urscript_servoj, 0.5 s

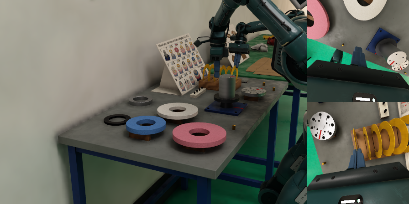R joints 12 97 -28 73 -53 81 -103, 349 -575 126, 10 41 -91, 98 -22 1, 0. L joints 137 -3 -127 97 -38 58 68, 383 -41 209, 0 0 -100, 0 -100 0, 0. Torso joints 419. Base. Camera 173 1563 620, 28 -91 -31, -96 -28 -3
servoj([0.2021, 1.7002, -0.4810, 1.2760, -0.9282, 1.4192, -1.7941]) # right
rq_move(254) # right
servoj([2.3918, -0.0557, -2.2209, 1.6907, -0.6630, 1.0159, 1.1807]) # left
rq_move(255) # left
set_torso([0.419])
set_base([0.000, 0.000, 0.0000])

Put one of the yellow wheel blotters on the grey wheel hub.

servoj([0.1803, 1.7542, -0.3181, 1.3065, -0.8782, 1.6004, -1.5901]) # right
rq_move(255) # right
servoj([2.3923, -0.0554, -2.2204, 1.6902, -0.6625, 1.0171, 1.1803]) # left
set_base([0.000, 0.000, -0.0001])
